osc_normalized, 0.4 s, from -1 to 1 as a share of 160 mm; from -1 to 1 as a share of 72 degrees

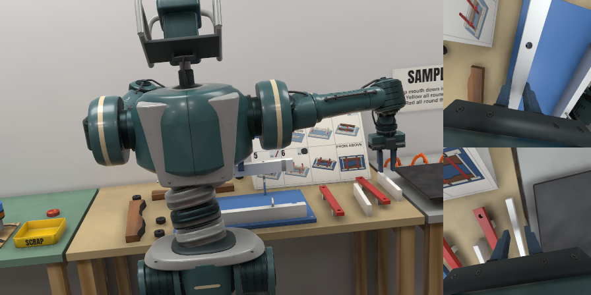R 382 -627 973, 0 0 -100, 1 -100 0, 31. L 392 -135 1027, -1 0 -100, -100 -1 1, 24. Base. Camera -1257 -45 1550, 96 -2 -26, -4 -99 -9

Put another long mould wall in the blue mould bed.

[-0.043, 0.025, -0.101, 0.000, 0.000, 0.000, 0.44, 0.007, 0.005, -0.026, -0.001, 0.002, -0.010, 0.99, 0.000, 0.000, 0.000]
